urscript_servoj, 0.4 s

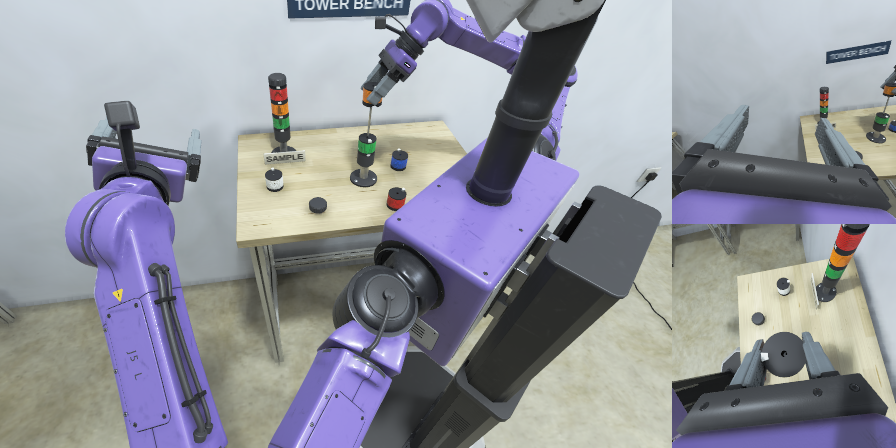R joints 138 75 71 118 96 85 -35, 460 -213 1126, 35 50 -80, 82 -57 0, 50. L joints 108 113 111 131 -39 -44 156, 424 329 1259, 83 -55 -7, -54 -77 -34, 94. Torso joints 689. Base. Camera -63 479 1541, 46 -52 -72, -72 -69 3
servoj([2.4018, 1.3043, 1.2461, 2.0525, 1.6721, 1.4899, -0.6182]) # right
rq_move(120) # right
servoj([1.8812, 1.9706, 1.9295, 2.2784, -0.6830, -0.7656, 2.7159]) # left
rq_move(0) # left
set_torso([0.689])
set_base([0.000, 0.000, 0.0000])

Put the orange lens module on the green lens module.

servoj([2.3902, 1.3119, 1.2339, 2.0689, 1.6635, 1.4742, -0.6107]) # right
rq_move(163) # right
servoj([1.8819, 1.9717, 1.9295, 2.2790, -0.6821, -0.7659, 2.7154]) # left
set_base([0.000, 0.000, 0.0004])
